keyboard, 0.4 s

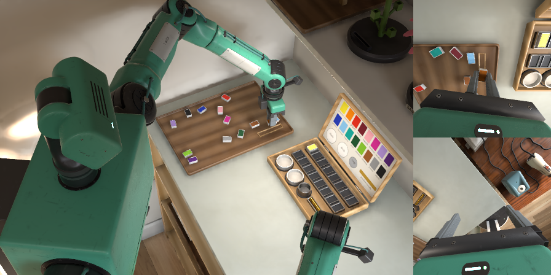R 218 1272 621, 0 100 0, -12 0 -99, 110. L 163 1447 1274, 1 100 0, 26 -1 -96, 18. Camera 1509, -3 77 64, 100 4 0

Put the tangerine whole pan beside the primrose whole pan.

L> d80 r1 s68 q5 x18
